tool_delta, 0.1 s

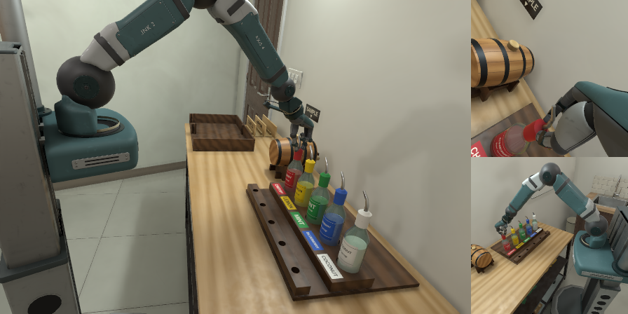R 256 331 904, 5 100 -5, 87 -2 49, 6, tips 14 32 123, 16 61 125, 7 44 69. Base. Camera 540, 3 39 92, 100 -8 0

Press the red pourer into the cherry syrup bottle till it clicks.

R501498510502500500494t501506499i501495499m500500498 B500500500
